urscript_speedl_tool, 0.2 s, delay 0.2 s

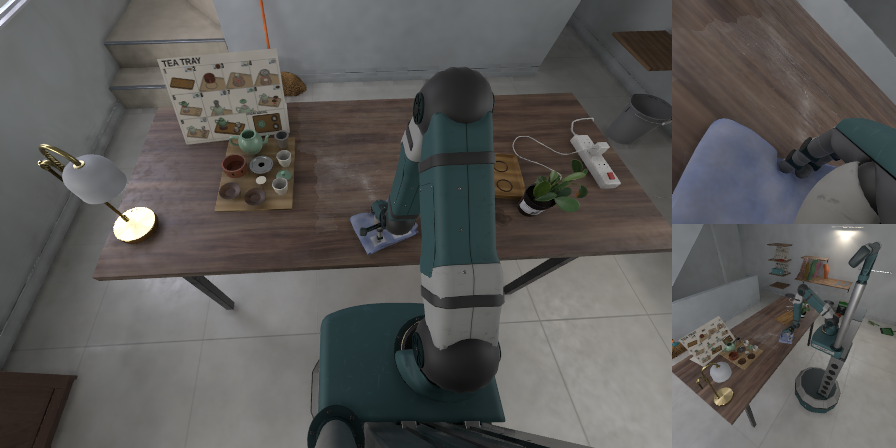R 136 823 474, 1 100 -2, -6 2 100, 95, tips 17 -8 122, 21 98 126, 4 106 125. Base. Head 0 60. Camera 848, 0 87 50, 100 0 0

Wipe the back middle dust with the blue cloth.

speedl(in_tool([0.238, 0.043, -0.003, 0.00, -0.05, -0.54]), a=5)
rq_move(8)
set_thumb([0.000, 0.000, 0.000])
set_index([0.000, 0.000, 0.000])
set_middle([0.000, 0.000, 0.000])
set_base([0.000, 0.000, 0.00])
set_head([0.00, 0.00])
